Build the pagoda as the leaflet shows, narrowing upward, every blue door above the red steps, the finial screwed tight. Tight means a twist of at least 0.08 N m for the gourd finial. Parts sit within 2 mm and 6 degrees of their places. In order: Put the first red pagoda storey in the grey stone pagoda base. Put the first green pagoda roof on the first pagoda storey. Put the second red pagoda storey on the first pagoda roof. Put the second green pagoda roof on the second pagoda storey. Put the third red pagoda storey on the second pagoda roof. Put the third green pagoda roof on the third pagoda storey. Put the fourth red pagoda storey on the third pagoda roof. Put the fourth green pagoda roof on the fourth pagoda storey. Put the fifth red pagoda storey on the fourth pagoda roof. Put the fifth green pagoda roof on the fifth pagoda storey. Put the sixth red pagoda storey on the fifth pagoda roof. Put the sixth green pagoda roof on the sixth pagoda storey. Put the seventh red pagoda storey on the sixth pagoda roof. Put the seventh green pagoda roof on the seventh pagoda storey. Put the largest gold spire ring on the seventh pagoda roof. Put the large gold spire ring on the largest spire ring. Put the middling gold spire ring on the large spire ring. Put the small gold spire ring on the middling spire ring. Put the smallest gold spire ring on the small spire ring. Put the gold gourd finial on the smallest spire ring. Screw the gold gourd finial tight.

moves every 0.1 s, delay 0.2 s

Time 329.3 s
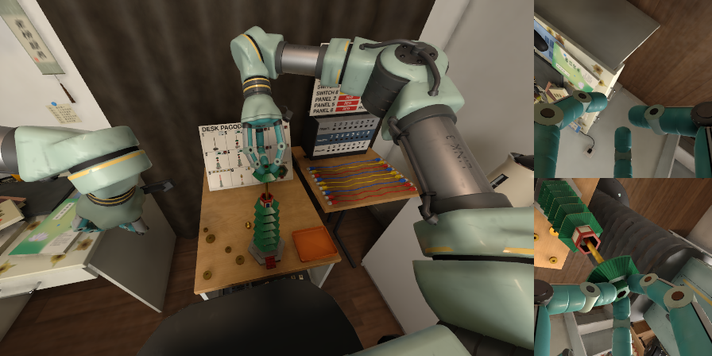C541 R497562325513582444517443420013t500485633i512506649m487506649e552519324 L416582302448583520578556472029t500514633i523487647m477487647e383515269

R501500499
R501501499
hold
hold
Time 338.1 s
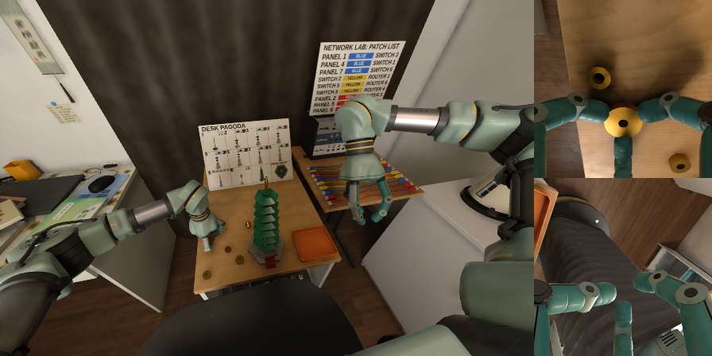C541 R556589311513580442517440421023t500484633i518510647m482511646e608535307 L444654333500600500573500569029t500523631i520489632m481489632e394587284

L501473499
L507457498
L514444497
L522434496e508465516
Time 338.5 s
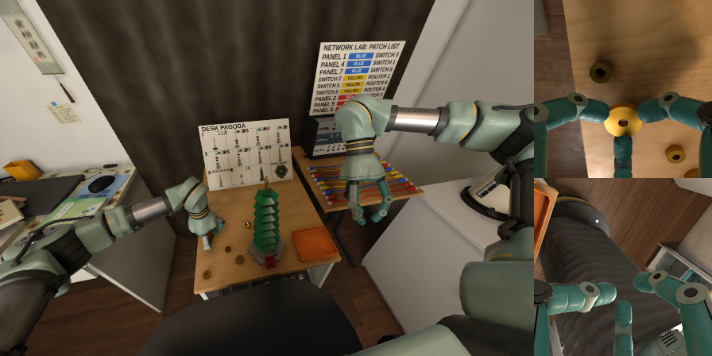C541 R556589311513580442517440421023t500484633i518510647m482511646e608535307 L445650333500600500573500569029t500523632i520489632m481489632e393584284

L527430495
L530430494
L533430494
L534431493
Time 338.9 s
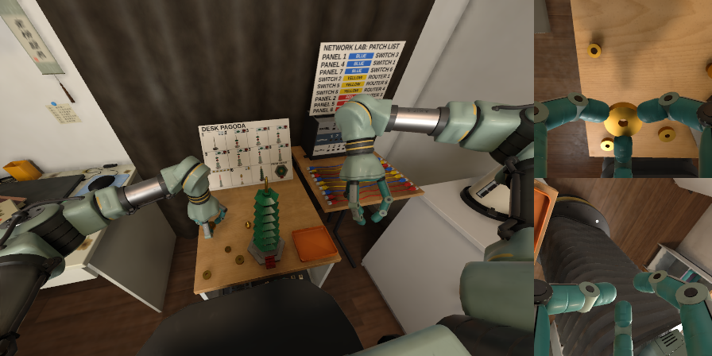C541 R556589311513580442517440421023t500484633i518510647m482511646e608535307 L451630332500600500573500569029t500523632i520489632m481489632e395573289

L535431493
L536431493500500499500e529459515
L536432493
L537432493
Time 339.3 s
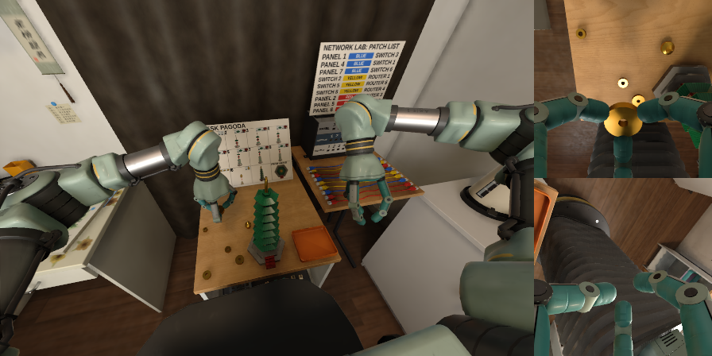C541 R556589311513580442517440421023t500484633i518510647m482511646e608535307 L464604330500600500573500569029t500523632i520489632m481489632e404554296

L538434493501500500500
L540435492
L542437492
L545449491
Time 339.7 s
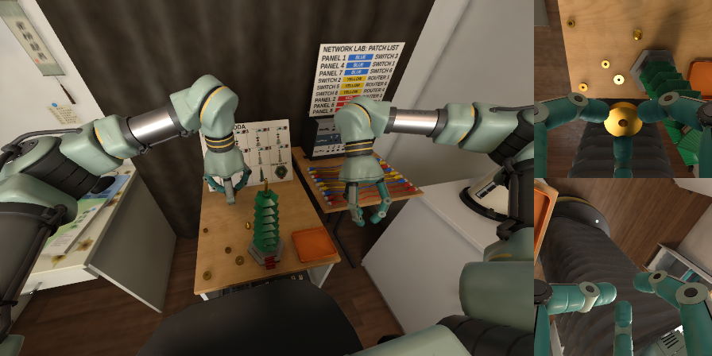C541 R556590311513580442517441421023t500484633i518510647m482511646e608536307 L475586329501600500573499569029t500523632i520489632m481489632e413544299

L547464491
L538487492
L526503495e525508505
L511510497e510513504
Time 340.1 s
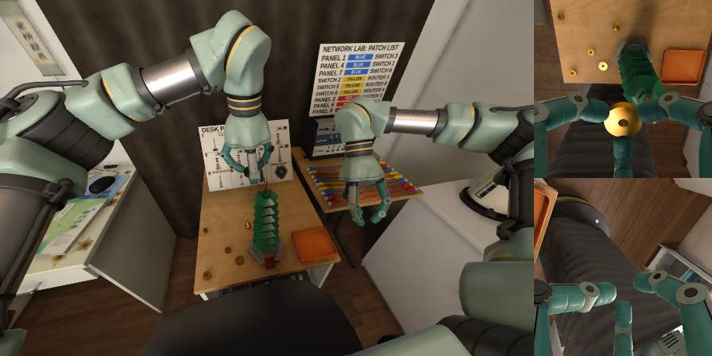C541 R556590311513580442517441421023t500484633i518510647m482511646e608536308 L492567326500600501573499569029t500523632i520489632m481489632e431528300

hold
hold
L499498498
hold
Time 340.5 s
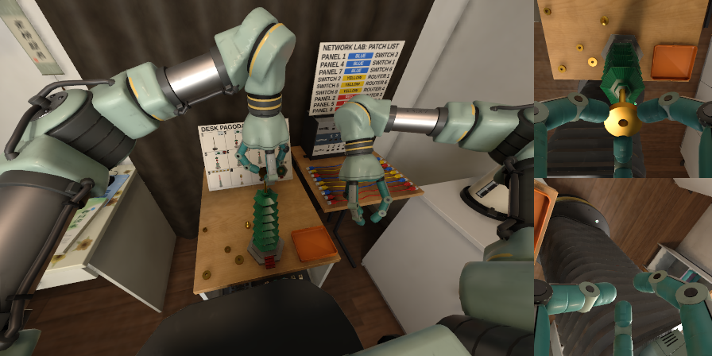C541 R556589311513580442517440422023t500484633i518510647m482511646e607535307 L497568325501600501573499569029t500523632i520489632m481489632e433530301

L500499498500500499500
L500501498i495501498m504503498
L499503498499500499500
L499505498
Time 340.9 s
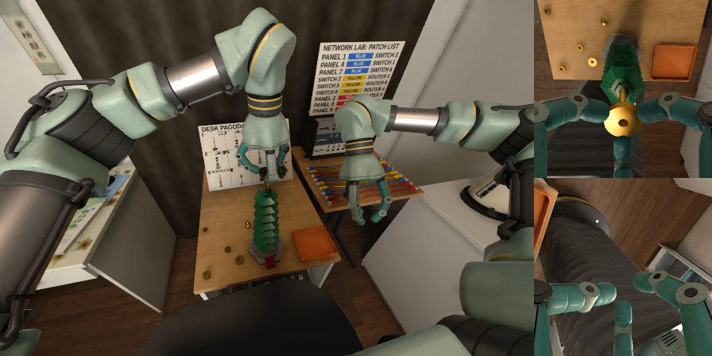C541 R556589311513580442517441421023t500484633i518510647m482511646e607535307 L497568325501600501573499569029t500523632i520489632m481489632e433530301

L499508498499500500500
L500511498
L500514498
L499520498
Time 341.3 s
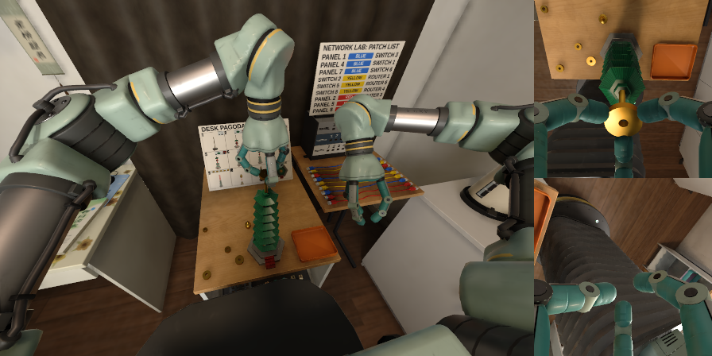C541 R556589311513580442517440421023t500484633i518510647m482511646e608535307 L497570325502600500573499569029t500523632i519488632m480490632e433531301

L499524498
L499524498
L500518498
L500511498
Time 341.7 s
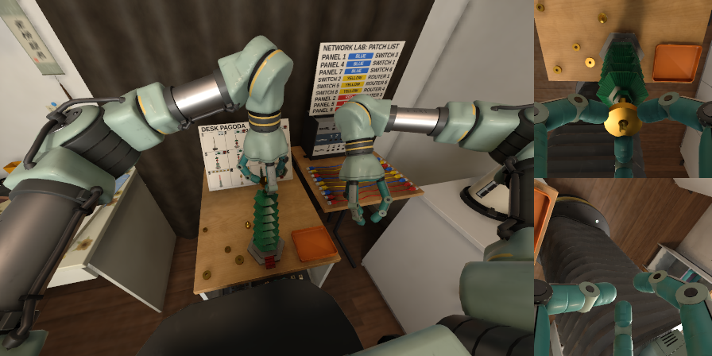C541 R556589311513580442517440421023t500484633i518510647m482511646e608535307 L497578325501600500573499569029t500523632i519488632m480490632e432538303

R499498498 L500507498t500498500i496503498m505502497
L499504498
hold
hold
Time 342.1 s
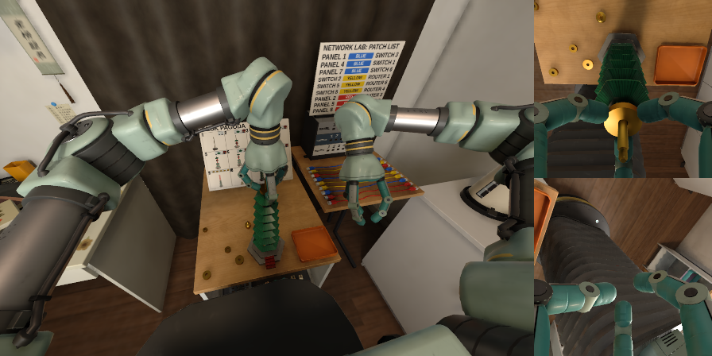C541 R556589311513580442517440421023t500484633i518510647m482511646e608535307 L497582325502600500573499569029t500523632i519488632m481490632e432540303

hold
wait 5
Lt500499499i498501499m502501499
Lt500501500i499500500m501500500
Lt500502500i501499500m499499500
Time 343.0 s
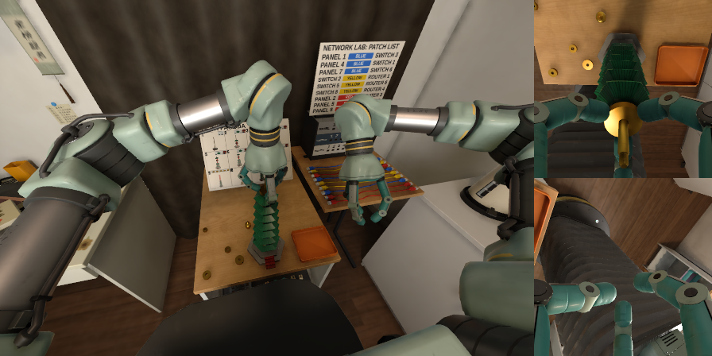C541 R556589311513580442517440421023t500484633i518510647m482511646e608535307 L497583325502600500573499569029t500523633i520489632m481490632e431541303

Lt500503500i502499500m498499500
Lt500504500i503498500m497498500
hold
Lt500501500i502499500m497498500
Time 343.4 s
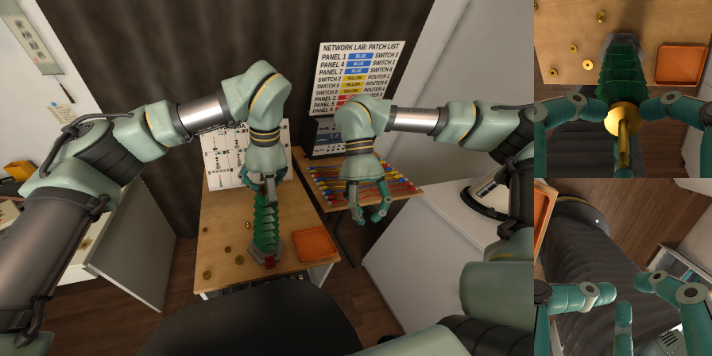C541 R556589311513580442517440421023t500484633i518510647m482511646e608535307 L497583325501600500573499569033t500526633i521488633m480489632e431541303

hold
Li501499500
hold
hold
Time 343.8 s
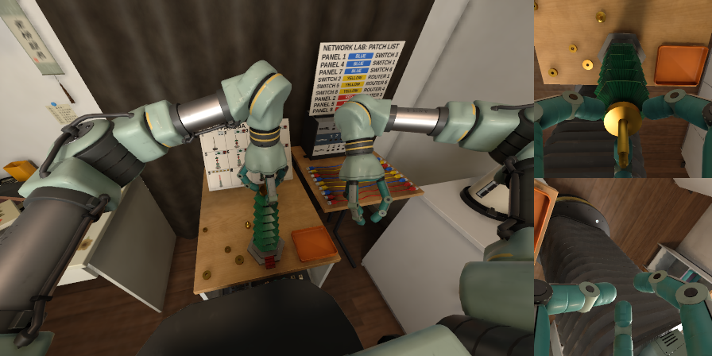C541 R556589311513580442517440421023t500484633i518510647m482511646e607535307 L497583325501600500573499569040t500528633i524486633m476486632e431541303

hold
L499488498
L498475497
L493459489500499500500e499476495
L486454478500498500500e490473492
L475468461500491500500
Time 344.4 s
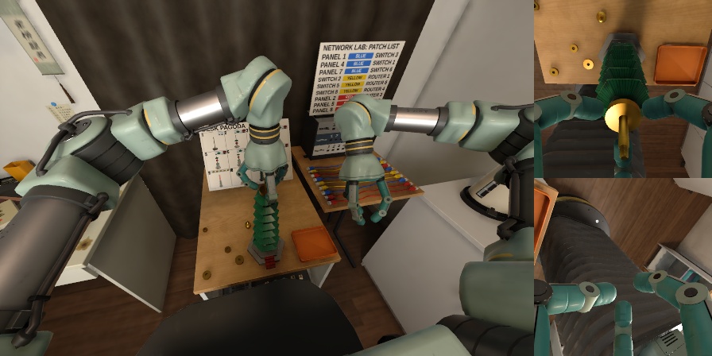C541 R556589311513580442517440422023t500484633i518510647m482511646e608535307 L497580325501600500573499569040t500528633i524486633m476486632e431539303

L466490449500482500500
L462514444500474500500
L462529448499469500500e462535497
L467543459499467501500
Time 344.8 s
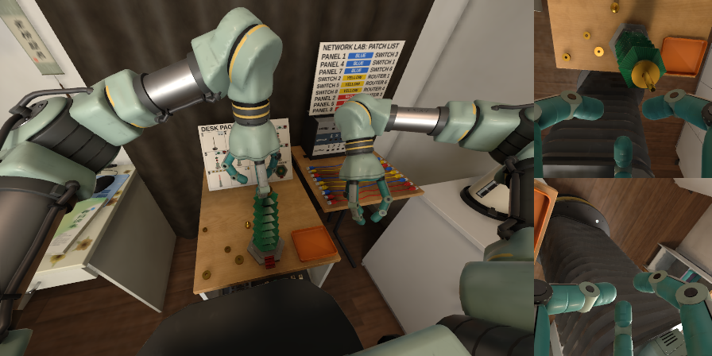C541 R556589311513580442517441421023t500484633i518510647m482511646e607535308 L488569312501600500563499577040t500528633i524486633m476486632e421535300

L472554471499465501500
L479564487499467501500e477553496
L485569500499469501500
L490571513499477500500
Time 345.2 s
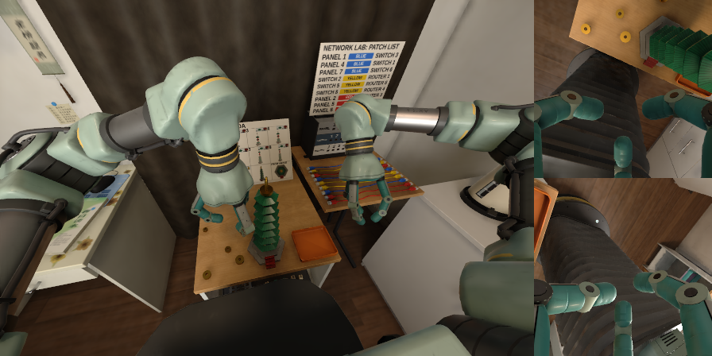C541 R556589311513580442517441421023t500484633i518510647m482511646e608535308 L479581300501600501535499594040t500528633i524486633m476486632e413547300

L494572521500484500500
L497573525
L498574526
L498572523
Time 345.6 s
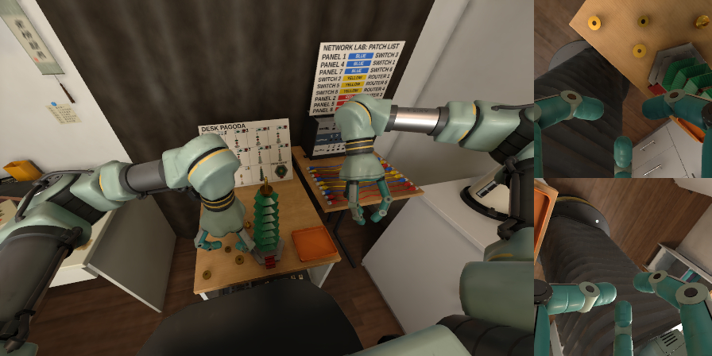C541 R556589311513580442517441421023t500484633i518510647m482511646e608535307 L475608304501600500503500600040t500528633i524486633m476486632e407569297

L498568519e500536490
L499557512
L499543506
L500525501
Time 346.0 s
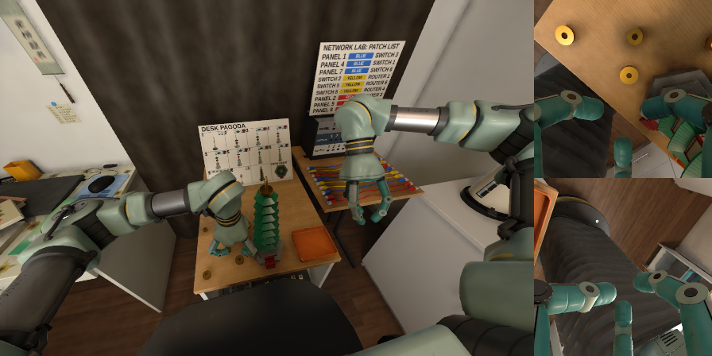C541 R556589311513580442517441421023t500484633i518510647m482511646e608535307 L474630311500600500502500600040t500528633i524486633m476486632e407579294

hold
hold
L499499499
hold
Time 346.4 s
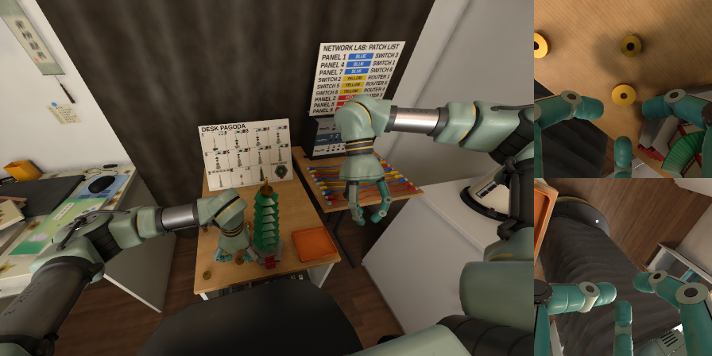C541 R556589311513580442517441421023t500484633i518510647m482511646e608536307 L474642313500600500502500600040t500528633i524486633m476486632e407586292

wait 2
L500503499
L500508500e501500501
L499516500e503501501
L499520500
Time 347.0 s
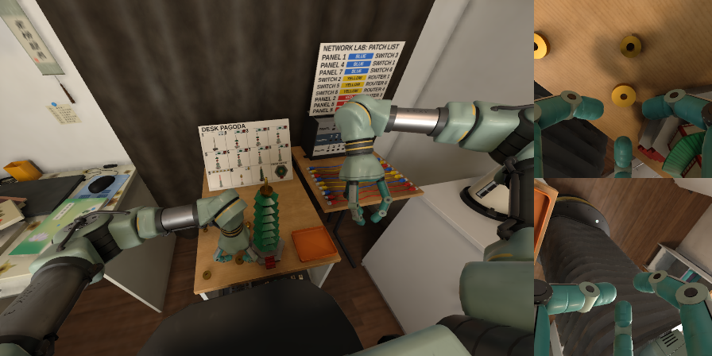C541 R556589311513580442517440421023t500484633i518510647m482511646e608536307 L474642313500600500502500600040t500528633i524486633m476486632e407586292

L499522499
L499521499500500500500
L499517499
L499513499
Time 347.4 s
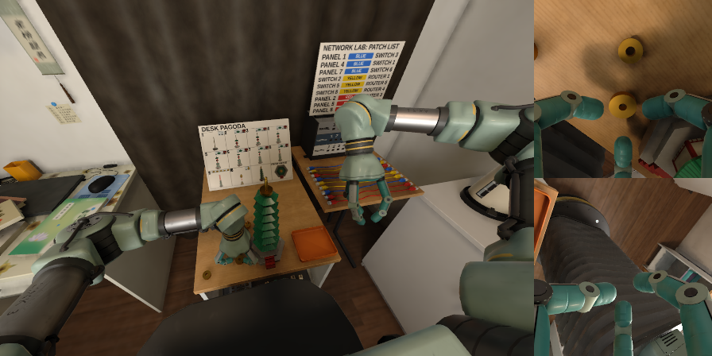C541 R556589311513580442517441421023t500484633i518510647m482511646e608535307 L474650313500600500502500600040t500528633i524486633m476486632e407588291

L500507499
hold
hold
hold
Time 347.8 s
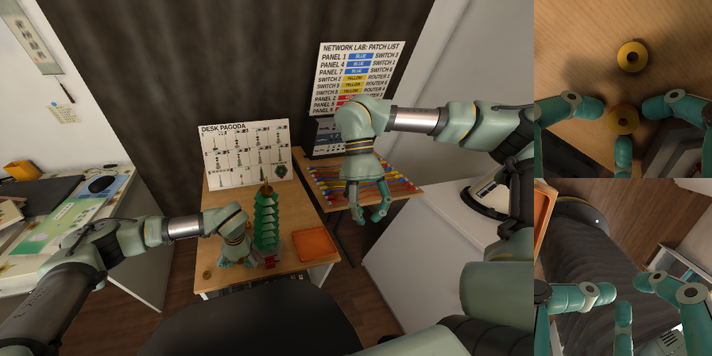C541 R556589311513580442517441421023t500484633i518510647m482511646e608535307 L474654313500600500502500600040t500528633i524486633m476486632e408590291

Lt500494500i496503500m504502500
hold
Li496502500m504502500
Lt500497500i496502500m504502500
Li496502500m504502500
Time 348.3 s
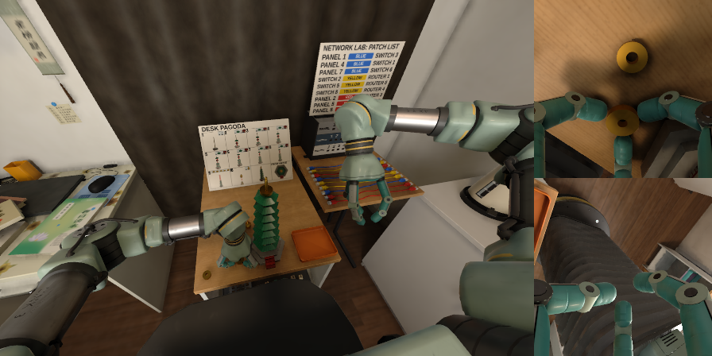C541 R556589311513580442517440421023t500484633i518510647m482511646e608535308 L474654313500600500502500600031t500522633i521488632m480488632e408591291

Lt500497500i496502500m504502500
Lt500501499i499501499m501501499
Lt500499498i496502497m503502497
L499498499t500498498m504502497
L499494499t500497499i495502498
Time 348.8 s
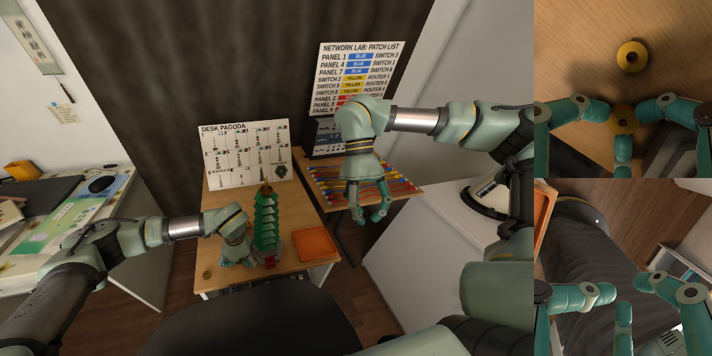C541 R556589311513580442517440421023t500484633i518510647m482511646e608535308 L474654313500600500502500600027t500522632i518490632m482490632e408591291

L500486499
L500475499
L501460500i496502498
L502442500
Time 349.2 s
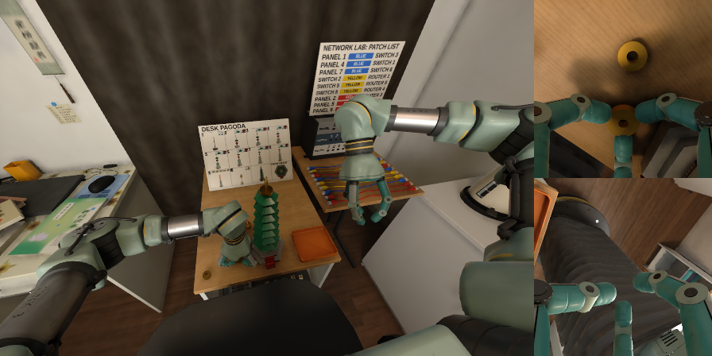C541 R556589311513580442517440421023t500484633i518510647m482511646e608535307 L474651313500600500502500600025t500521632i518490632m482490632e407588291

L503429501500502500500
L504421501500505500500
L505419501499509500500
L505418502499512500500e507443511
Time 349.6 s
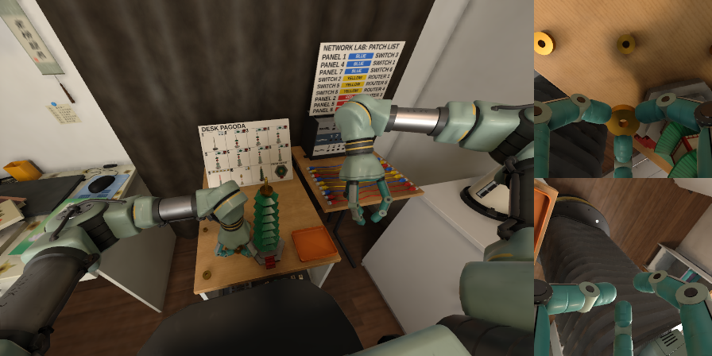C541 R556589311513580442517440421023t500484633i518510647m482511646e608535307 L475630314500600501504499600025t500521632i518490632m482490632e407574296

L506419502499515501500
L506419502500517501500
L508419503500518501500
L509420503500518500500
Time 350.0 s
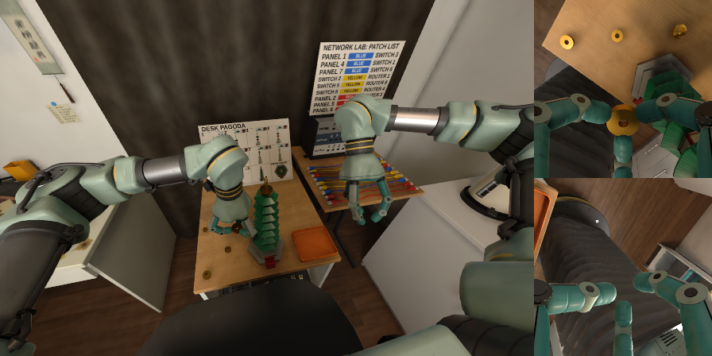C541 R556589311513580442517440421023t500484633i518510647m482511646e608535307 L477602315500600500520500598025t500521632i518490632m482490632e410553299

L513421506500517500500
L518423508500517500500e527441495
L528435513500515500500
L540455519500513500500
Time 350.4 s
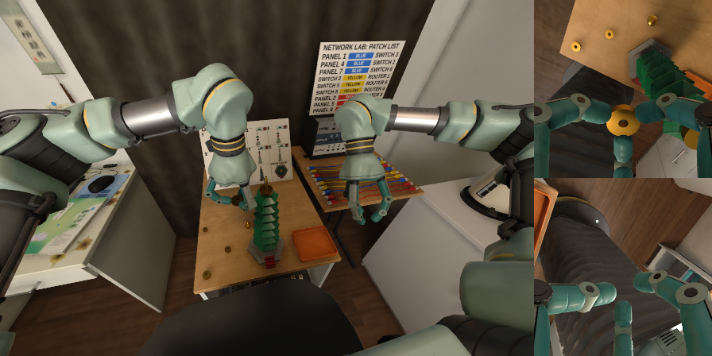C541 R556589311513580442517440421023t500484633i518510647m482511646e608535307 L481579317499600500538500593025t500521632i518490632m482490632e414537298

L543481521500509500500
L535501517500506500500
L521510510
hold
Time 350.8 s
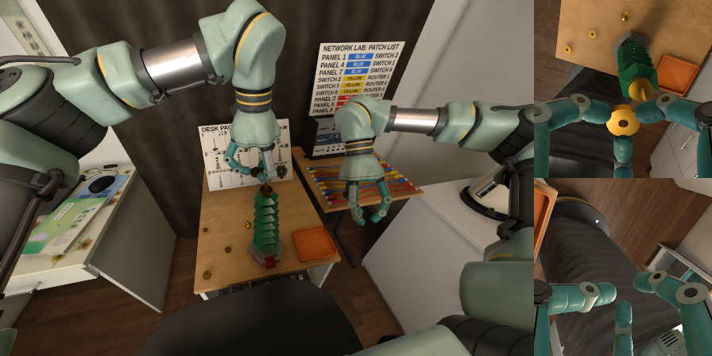C541 R556589311513580442517441421023t500484633i518510647m482511646e607536308 L495566324499600500551501586025t500521632i518490632m482490632e431522298

L501503500
hold
hold
hold
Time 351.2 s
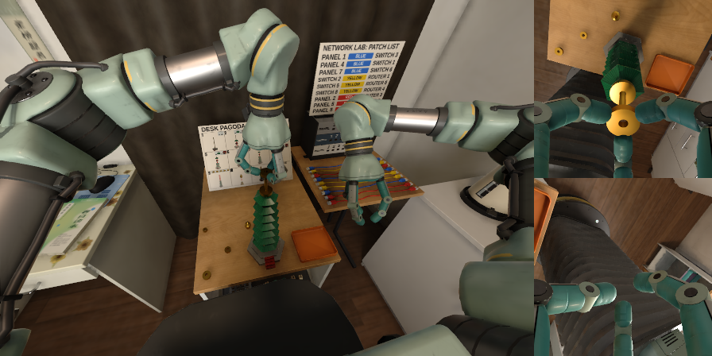C541 R556589311513580442517440421023t500484633i518510647m482511646e608535308 L497568325499600500552501585025t500521632i518490632m482490632e434524299

L500500499502500500500i496503498m504502499
L499502498503500500500
L498505498504500500500
L498507497
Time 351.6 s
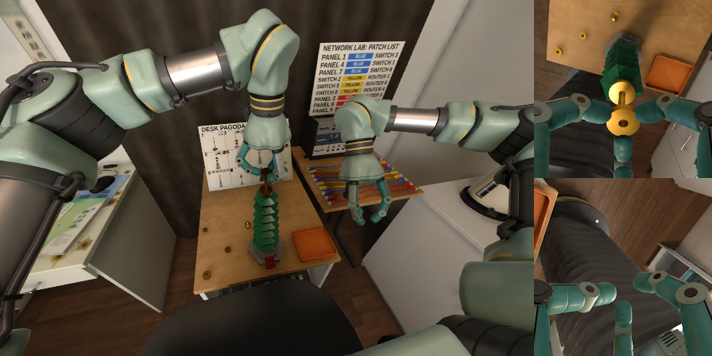C541 R556589311513580442517440421023t500484633i518510647m482511646e607536307 L497568325499600501552500585025t500521632i518490632m482490632e434524299

L499510498502500500500
L500513498
L500518499
L499521498
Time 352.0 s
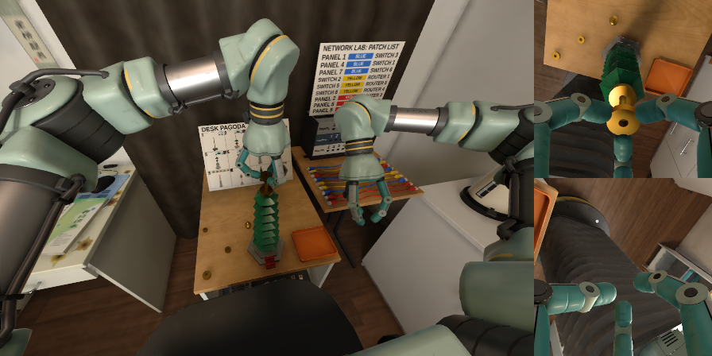C541 R556589311513580442517441421023t500484633i518510647m482511646e608535308 L497571325499600504552497585025t500521632i518490632m482490632e432526300

L499519499
L499515498i496502498m502502499
L499510499
L499507498
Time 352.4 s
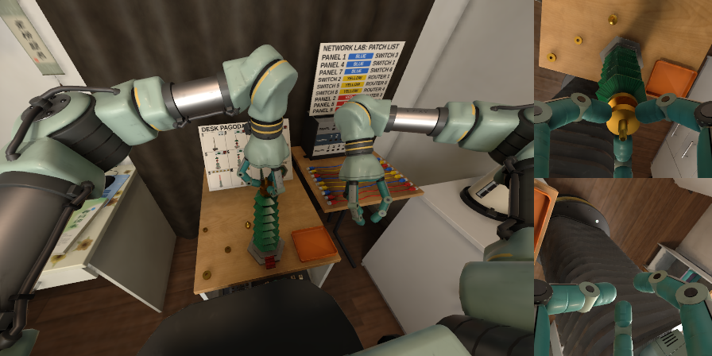C541 R556589311513580442517440421023t500484633i518510647m482511646e608536307 L497579325499600504552497585025t500521632i518490632m482490632e432531301

L499504499m503502498
hold
hold
hold
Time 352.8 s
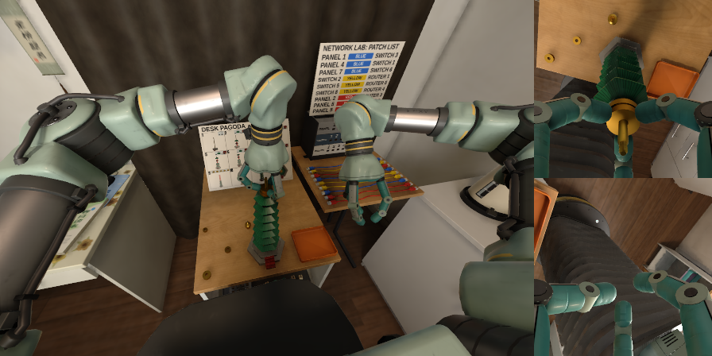C541 R556589311513580442517441421023t500484633i518510647m482511646e608536307 L497581325499600504552497585025t500521632i518490632m482490632e431533302

hold
Lt500499500i498501499m502501500
Lt500501500i499500500m501500500
Lt500502500i501499500m499499500
L500500498t500503500i502499500m497499500
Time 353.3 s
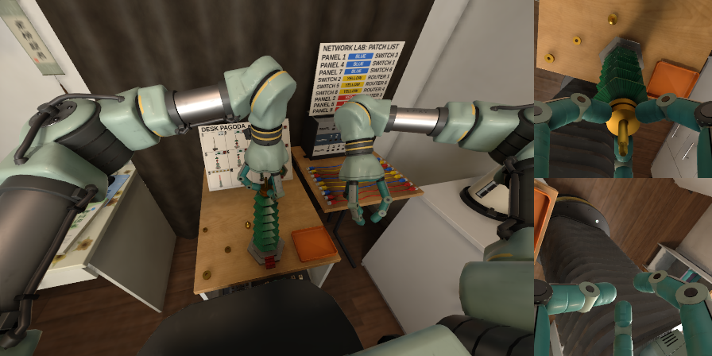C541 R556589311513580442517441421023t500484633i518510647m482511646e607536308 L497581325499600504552497585025t500521632i518490632m482490632e431533302

Lt500503500i503498500m496498500
hold
Li502499500
hold
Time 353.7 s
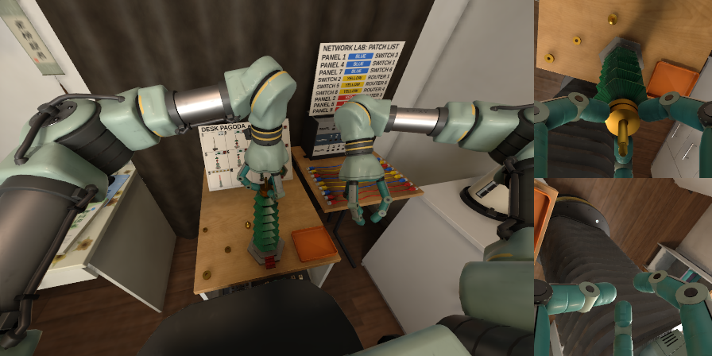C541 R556589311513580442517440421023t500484633i518510647m482511646e608536308 L497581325499600504552497585032t500525633i521489633m480489631e431533302

Li501499500m499499501
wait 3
L499486499
L496475498
L484470497500501500500e489484493
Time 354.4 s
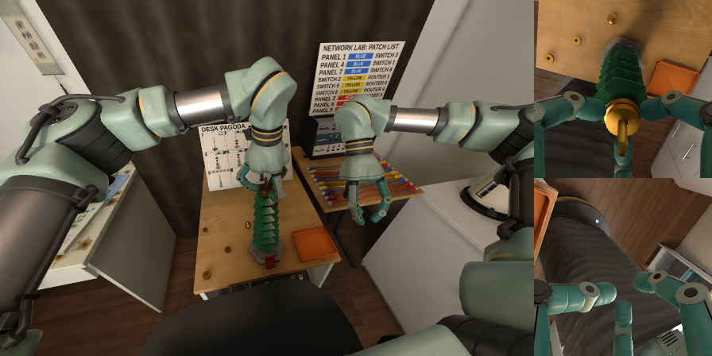C541 R556589311513580442517440421023t500484633i518510647m482511646e607536307 L497581325499600504552497585035t500526633i522487633m478488633e431533302

L468480495500503500500
L454505494500508499500
L447531493499514499500
L446552490499518500500
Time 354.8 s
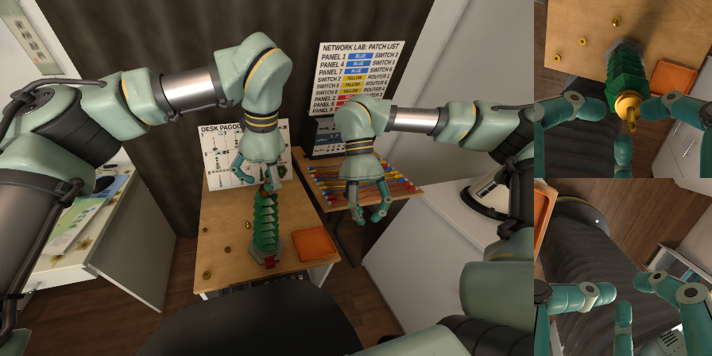C541 R556589311513580442517441421023t500484633i518510647m482511646e607535307 L493573325499600504553497585035t500526633i522487633m478488633e428528300

L448559487499521500500
L453561482499522501500
L456561478499524500500
L459561473498524500500e456542481
